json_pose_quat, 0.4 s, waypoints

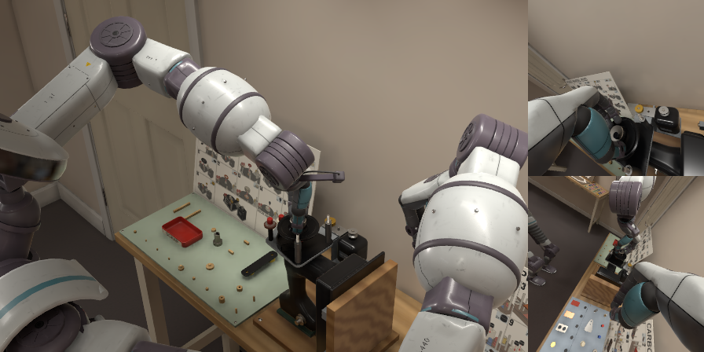R 675 -411 1179, -2 -17 -99, 11 98 -17, 0, tips 21 49 153, 26 65 155, 9 55 85. L 671 -87 1077, 0 1 -100, -70 -71 -1, 38, tips 21 -29 153, 34 -87 154, 9 -87 154. Base. Camera -111 -909 1948, 53 63 -56, 75 -67 -4
{"right": {"position": [0.675, -0.411, 1.179], "rotation": [0.006, -0.057, -0.995, 0.083], "gripper": 0.000, "thumb": [0.021, 0.049, 0.153], "index": [0.026, 0.065, 0.155], "middle": [0.009, 0.055, 0.085]}, "left": {"position": [0.671, -0.087, 1.077], "rotation": [0.005, -0.925, 0.381, 0.003], "gripper": 0.038, "thumb": [0.021, -0.029, 0.153], "index": [0.034, -0.087, 0.154], "middle": [0.009, -0.087, 0.154]}, "base": [0.000, 0.000, 0.000]}

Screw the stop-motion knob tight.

{"right": {"thumb": [0.021, 0.051, 0.152], "index": [0.025, 0.063, 0.154], "middle": [0.009, 0.054, 0.086]}, "left": {"gripper": 0.027, "thumb": [0.021, -0.030, 0.153], "index": [0.034, -0.078, 0.154], "middle": [0.009, -0.078, 0.154]}}
